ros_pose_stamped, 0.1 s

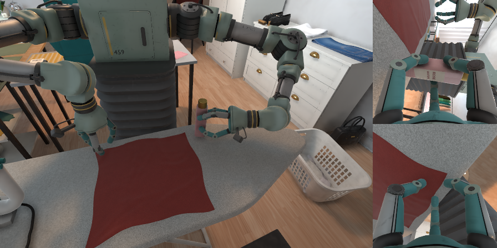R 371 -99 928, -1 0 -100, -98 -20 1, 42, tips 0 -29 147, 25 15 147, -25 15 147. L 323 237 964, -22 -96 -17, 45 -26 86, 43, tips 0 28 145, 23 -10 144, -29 -19 146. Base. Camera 822 126 1394, -75 9 -66, 10 99 1
right_pose: {position: {x: 0.3706, y: -0.0994, z: 0.9283}, orientation: {x: 0.776, y: -0.631, z: -0.002, w: 0.002}}
right_gripper: {position: 0.0419}
right_thumb: {thumb_x: 0.0000, thumb_y: -0.0288, thumb_z: 0.1469}
right_index: {index_x: 0.0251, index_y: 0.0147, index_z: 0.1467}
right_middle: {middle_x: -0.0251, middle_y: 0.0147, middle_z: 0.1467}
left_pose: {position: {x: 0.3227, y: 0.2374, z: 0.9644}, orientation: {x: 0.756, y: 0.111, z: -0.235, w: 0.600}}
left_gripper: {position: 0.0427}
left_thumb: {thumb_x: 0.0000, thumb_y: 0.0283, thumb_z: 0.1447}
left_index: {index_x: 0.0233, index_y: -0.0098, index_z: 0.1444}
left_middle: {middle_x: -0.0287, middle_y: -0.0191, middle_z: 0.1463}
base: {forward: 0.0000, left: 0.0000, turn_left: 0.000}

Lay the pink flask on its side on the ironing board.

right_pose: {position: {x: 0.3706, y: -0.0996, z: 0.9283}, orientation: {x: 0.776, y: -0.631, z: -0.002, w: 0.002}}
right_gripper: {position: 0.0421}
right_thumb: {thumb_x: 0.0000, thumb_y: -0.0286, thumb_z: 0.1471}
right_index: {index_x: 0.0253, index_y: 0.0149, index_z: 0.1468}
right_middle: {middle_x: -0.0253, middle_y: 0.0149, middle_z: 0.1468}
left_pose: {position: {x: 0.3224, y: 0.2380, z: 0.9730}, orientation: {x: 0.756, y: 0.111, z: -0.235, w: 0.600}}
left_gripper: {position: 0.0280}
left_thumb: {thumb_x: 0.0000, thumb_y: 0.0230, thumb_z: 0.1430}
left_index: {index_x: 0.0154, index_y: -0.0091, index_z: 0.1414}
left_middle: {middle_x: -0.0157, middle_y: -0.0079, middle_z: 0.1410}
base: {forward: 0.0001, left: 0.0001, turn_left: 0.000}
